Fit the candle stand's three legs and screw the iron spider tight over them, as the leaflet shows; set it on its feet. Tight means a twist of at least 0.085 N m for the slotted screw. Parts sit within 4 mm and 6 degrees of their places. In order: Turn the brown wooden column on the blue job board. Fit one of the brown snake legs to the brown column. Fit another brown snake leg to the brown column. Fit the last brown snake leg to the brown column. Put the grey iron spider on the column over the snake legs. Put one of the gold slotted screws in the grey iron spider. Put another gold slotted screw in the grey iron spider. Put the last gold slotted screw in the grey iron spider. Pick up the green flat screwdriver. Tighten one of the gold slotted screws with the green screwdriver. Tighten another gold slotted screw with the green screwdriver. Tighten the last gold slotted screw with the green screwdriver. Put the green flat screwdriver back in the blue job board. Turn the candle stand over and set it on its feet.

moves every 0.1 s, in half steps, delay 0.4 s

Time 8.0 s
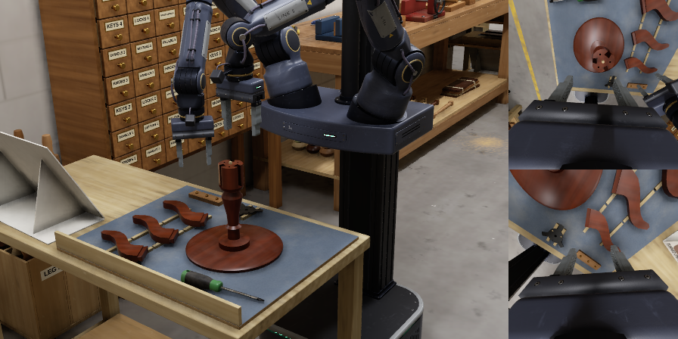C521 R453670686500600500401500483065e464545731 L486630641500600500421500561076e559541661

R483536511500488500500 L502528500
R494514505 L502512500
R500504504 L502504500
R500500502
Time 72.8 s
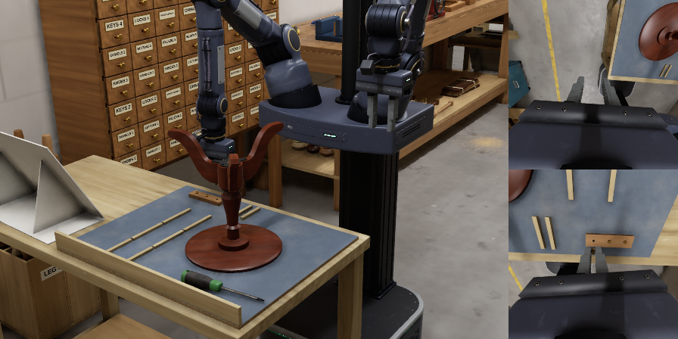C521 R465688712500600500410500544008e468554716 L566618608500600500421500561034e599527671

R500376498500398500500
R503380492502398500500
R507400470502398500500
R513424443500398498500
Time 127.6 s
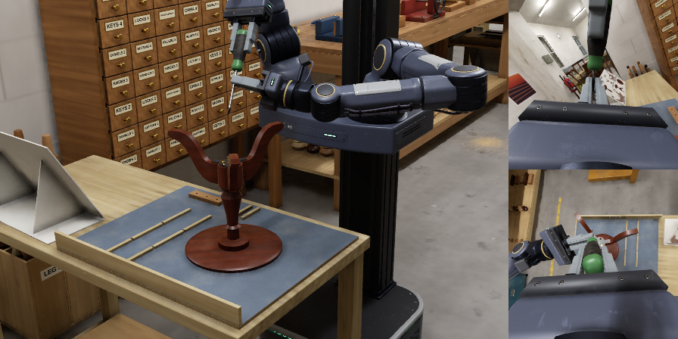C521 R488585658479580444413511548029e498520768 L484599648410486541525560576005e615601625

hold
L500498502
hold
hold
hold
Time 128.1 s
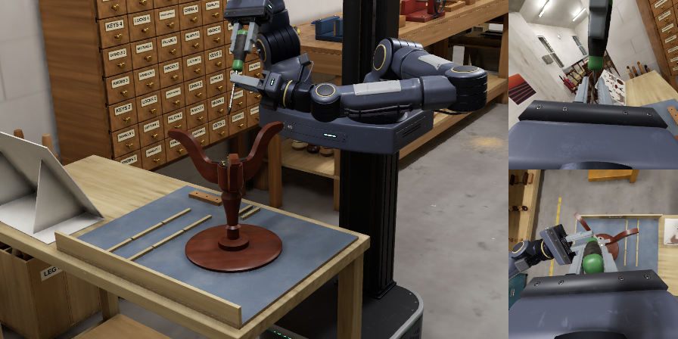C521 R489585658479580444413511547029e498520768 L484599648410485541525560576020e615601625

L508500499
L516502495
L523502494
R500498502500498502500 L521502494
R498500500506490504500 L512504495502498498500
R496502498513478511500 L504508498506494495500
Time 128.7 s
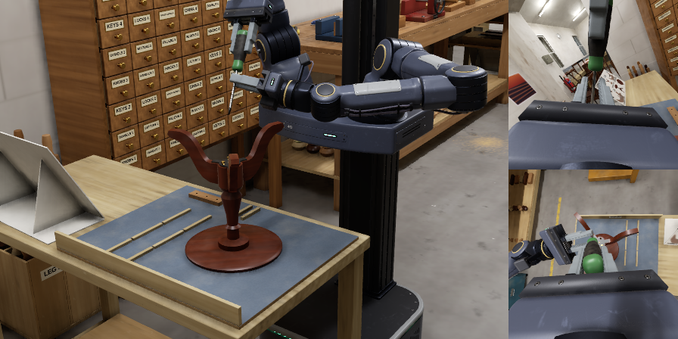C521 R489585658479580444413511547029e498520768 L484599648410486541525560576020e615601625

R491508493524458520500 L500514500513490487500
R489512487534438529500 L500520500518486481500
R485516483539424531500 L500522500522486478500
R485518483541416532500 L500522500524486476500
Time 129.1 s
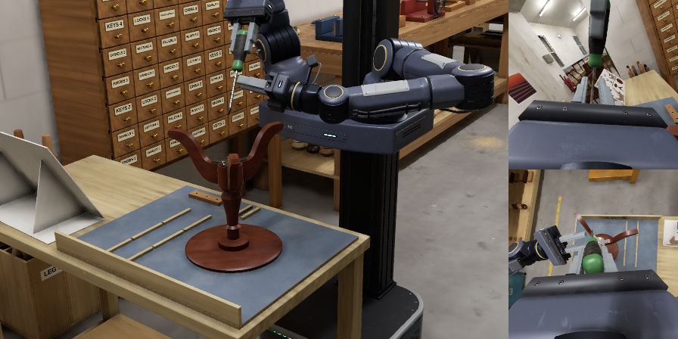C521 R489585658480581445411509545029e498520767 L488600646409486540525559577020e619601626

R485518483540410528500 L500522498524488474500
R485516483540406524500 L500522500526488474500
R483516483539404517500 L498520502526490474500
R485516483537404513500 L498518502526492474500
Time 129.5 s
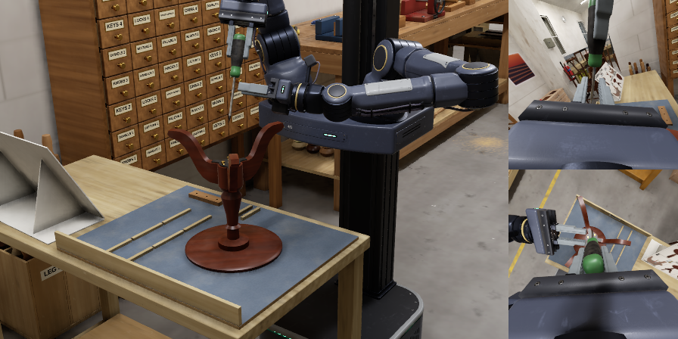C521 R486588655485589457401485504029e497521757 L488604645405493530524546586020e622600627

R485516485534404507500 L498514500526494474500
R485516485530408503500e484540426 L498514502524494476500e479422512
R487520489524424500500e487538437 L500518502518496475500e477420516
R493524493516446499500e488530455 L504522502510496477500e474424518
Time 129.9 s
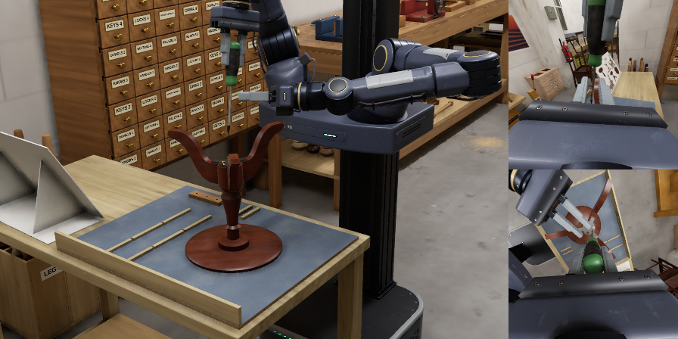C521 R483591651491597477425478437029e493525742 L488609645403505522522524595020e622592628

R496534498508468499500 L508532501502494472500e470418525
R498544500504486498500 L512538501497494470500
R500536504 L512532501494496475500
R500522504 L508520501495498484500
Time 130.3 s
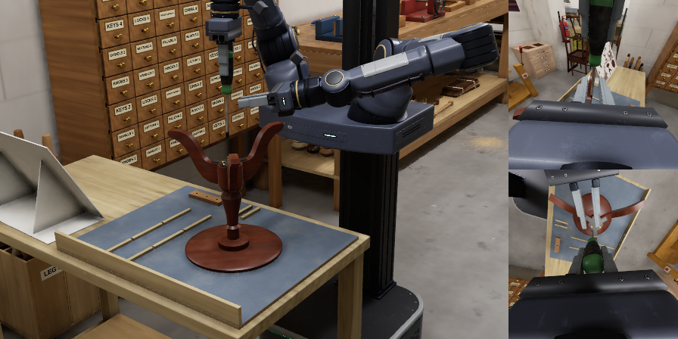C521 R480596647497600496480496402029e489533727 L488613644404520520521503598020e619577631

R500512502 L506510503497498490500
hold
hold
L500500502
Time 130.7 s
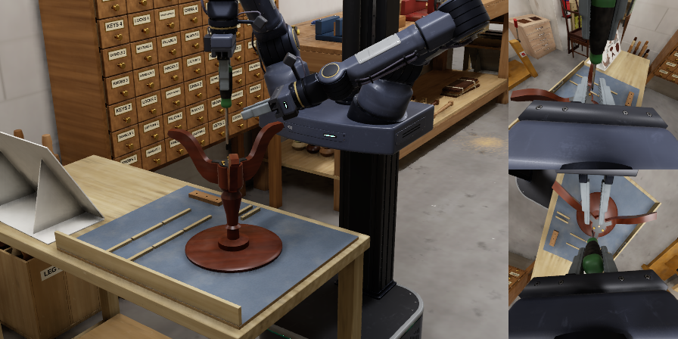C521 R480604646499600501494501400029e487536724 L490620644409538516517499599020e613561636

hold
hold
hold
hold
hold
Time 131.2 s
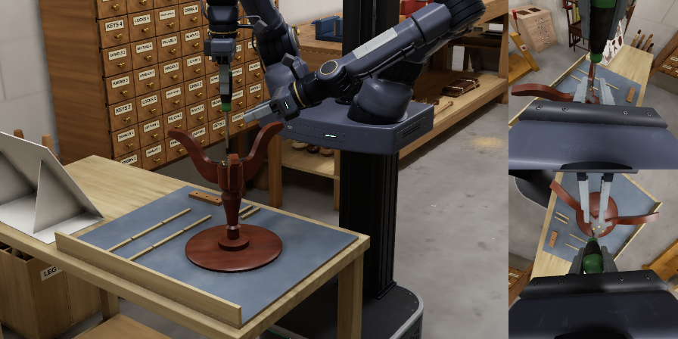C521 R479605646499600500494500400029e487537723 L491621644410542515516499599020e611558638

L500498504
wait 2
L500500504
hold
R500500504500498500500
R500500502500496500500
R500500500500492500500
R502500500500488498500
R502502498498484496500
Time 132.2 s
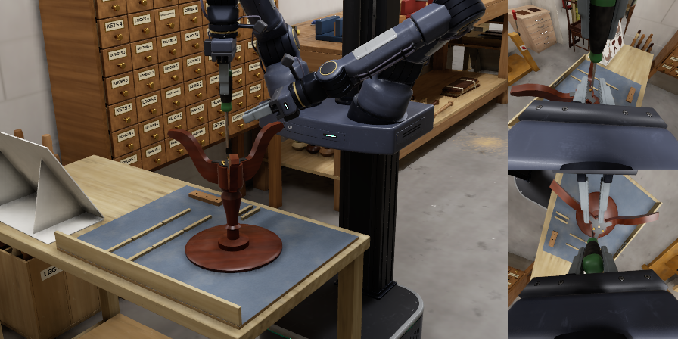C521 R479605646499600500494500400029e487536724 L491621644410542515516499599020e611558638

R500502498498486498500
R498502500500490498500
R500502502500494498500
R500502502
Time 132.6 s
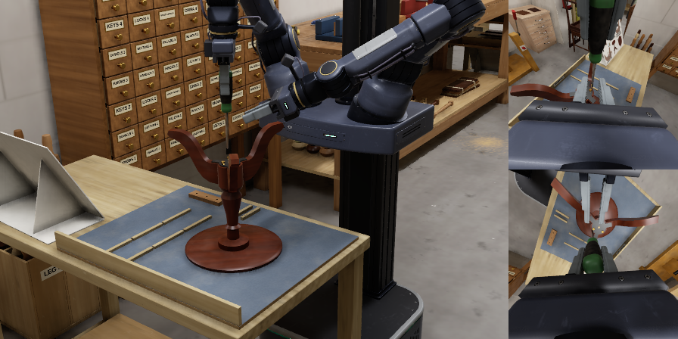C521 R480606646499600501500501400029e486537723 L491621644410542515516499599020e611558638

R502502502
hold
hold
R502502502500500500500
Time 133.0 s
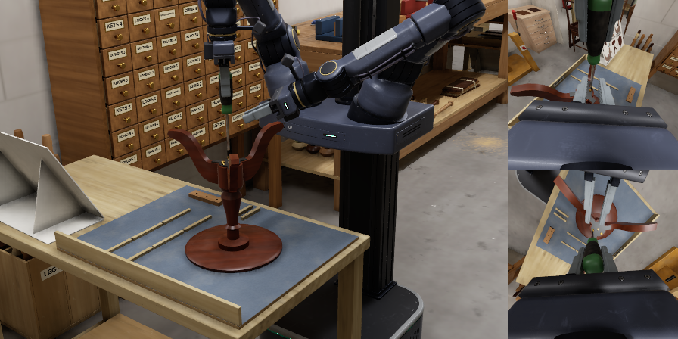C521 R480607645501600501508500400029e485538722 L491621644410542515516499599020e611558638

R502502500500500502500
R504502500
R504502498498500504500
R504502496
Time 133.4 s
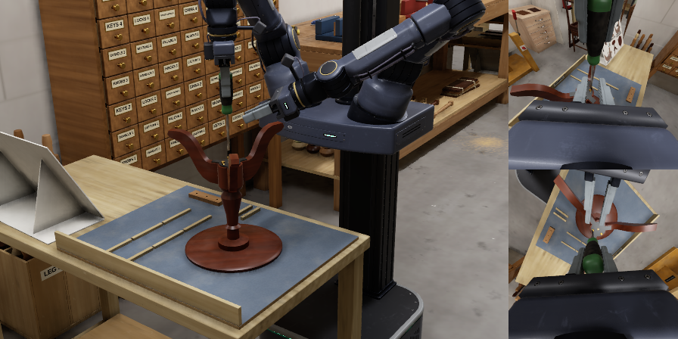C521 R480607645501600501508500400029e485538722 L491621644410542515516500599020e611558638

R502502496
R502502496
R502502496
hold
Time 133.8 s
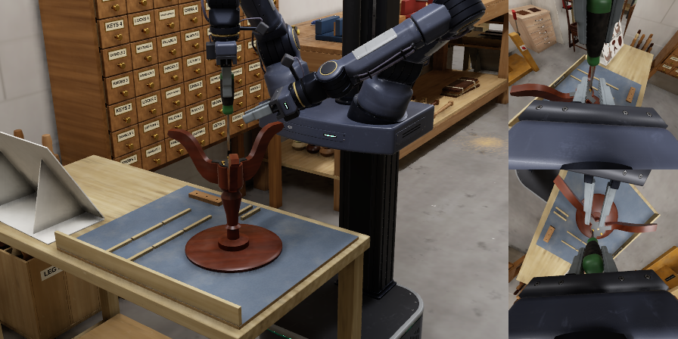C521 R481607645498600501508501400029e486538722 L491621644410542515516500599020e611558638

R500502496
R500500496
hold
hold
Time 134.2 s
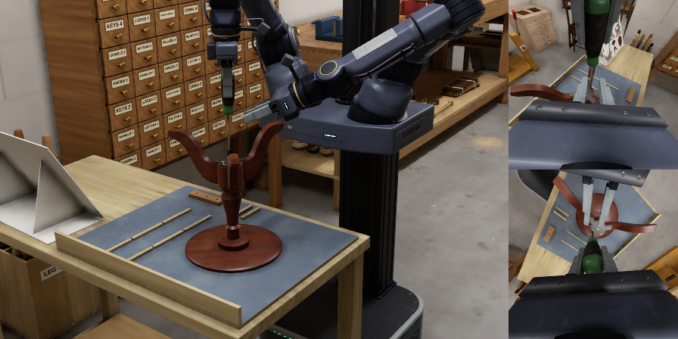C521 R481607644498600502508502400029e487538721 L491621644410542515516500599020e611558638

hold
R500502502
R498504504494500497500
R496504506496500496500
R496502506
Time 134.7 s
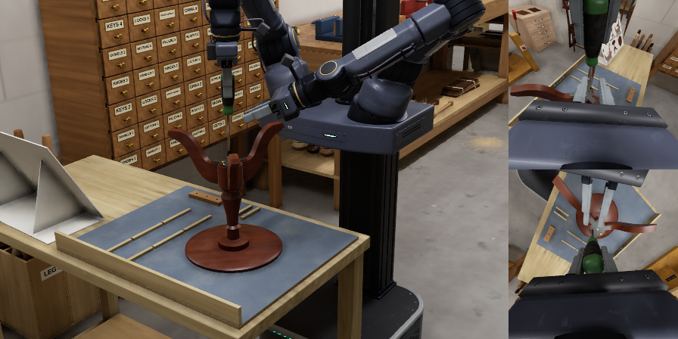C521 R481607644498600502508502400029e487539720 L491621644410542515516500599020e611558638

R497502506498500498500
hold
hold
hold
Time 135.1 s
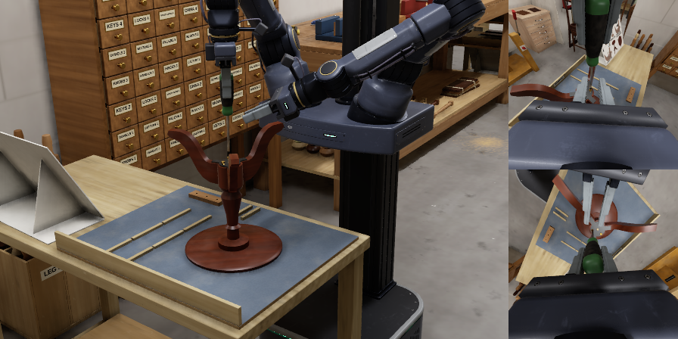C521 R480607644500600501508501400029e486538721 L491621644410542515516500599020e611558638

R500502504500522500500 L496500504
R498502504500550500500 L492504503
R498502504500580500500 L484508505
R498502504500600500500 L477512506500500500497
R500502504500612500500 L471516506
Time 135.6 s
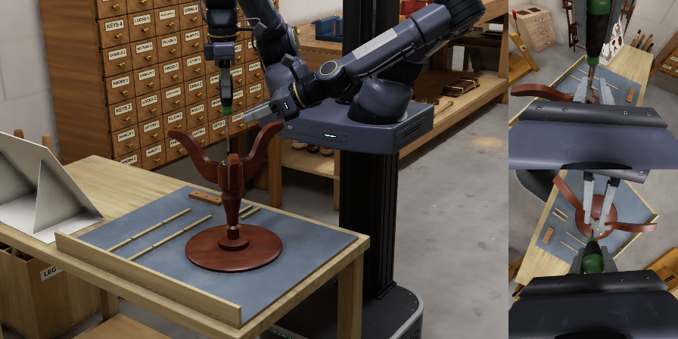C521 R480607644500600500508500400029e485538722 L491621644410542515516500599020e611558638

R500502504500612500500 L471518506
R500502504500616500500 L469518507
R500502504500612500500 L469516505
R500502504500614500500e531494495 L471516506
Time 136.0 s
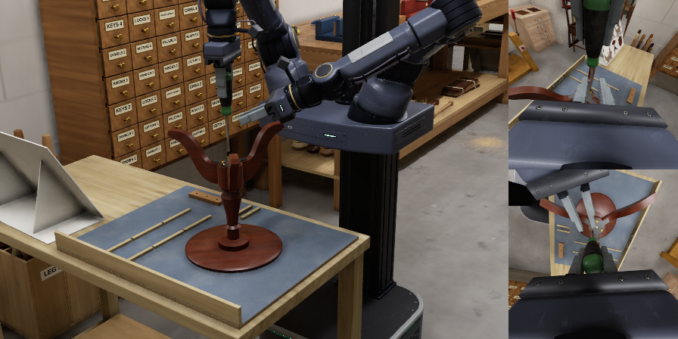C521 R479607645500600500457500410029e488537722 L487623644410542515516499599020e608561635

R501502506498614500500 L473514506502500500500
R502502504498616500500 L482510504
R502502504500614500500 L490506503
R502502504500614500500
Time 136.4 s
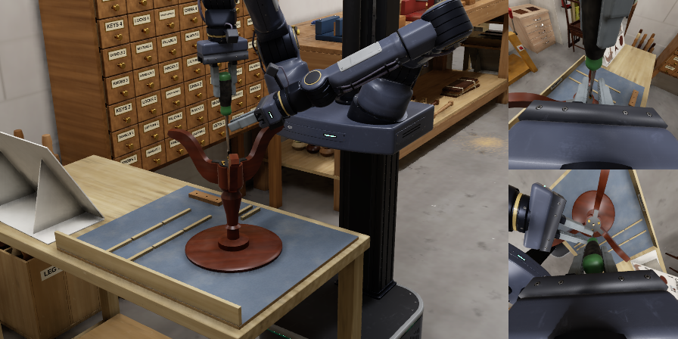C521 R479607645500600500405500469029e493536721 L481627645410542515516499599017e603567631

R504502504498612500500 L498500504
R504502504498614500500 L500498504
R502502502500612500500
R502502502500614500500e535508485
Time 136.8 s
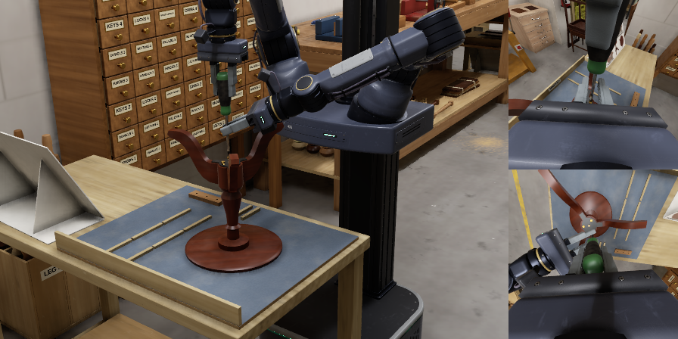C521 R479607646500600500413500549029e499535720 L477630645410542516516498599017e599570629

R504502502500614502500
R504502502500616502500
R502502502500614502500
R502502500498614500500
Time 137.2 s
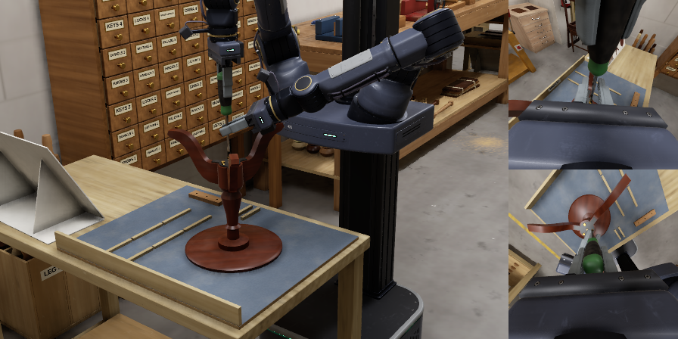C521 R479607646500600500476500597029e504535719 L476630646410542515516498599017e599571629

R502502500500614502500
R502502500500612502500
R500502500500608502500
R500502502498590500500
